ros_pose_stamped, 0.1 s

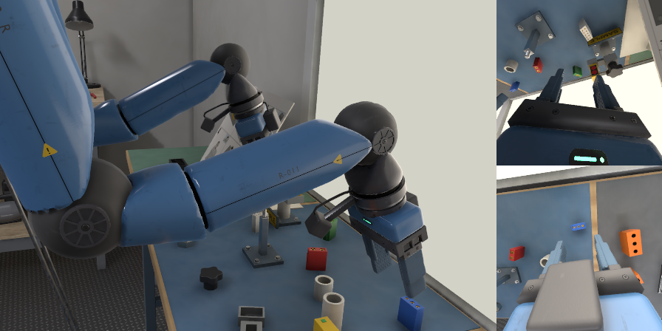R 578 -192 97, 38 4 -92, 9 -100 0, 56. L 523 147 154, 41 -7 -91, 50 85 16, 56. Base. Camera 200 -627 410, 31 90 -29, 95 -32 3
right_pose: {position: {x: 0.5784, y: -0.1916, z: 0.0967}, orientation: {x: -0.980, y: -0.044, z: -0.196, w: 0.010}}
right_gripper: {position: 0.0563}
left_pose: {position: {x: 0.5229, y: 0.1465, z: 0.1541}, orientation: {x: 0.270, y: 0.939, z: 0.024, w: 0.209}}
left_gripper: {position: 0.0562}
base: {forward: 0.0000, left: 0.0000, turn_left: 0.000}

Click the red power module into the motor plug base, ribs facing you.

right_pose: {position: {x: 0.5784, y: -0.1914, z: 0.0965}, orientation: {x: -0.979, y: -0.044, z: -0.196, w: 0.010}}
left_pose: {position: {x: 0.5334, y: 0.1193, z: 0.1504}, orientation: {x: 0.429, y: 0.883, z: 0.023, w: 0.190}}
base: {forward: 0.0000, left: 0.0002, turn_left: 0.000}
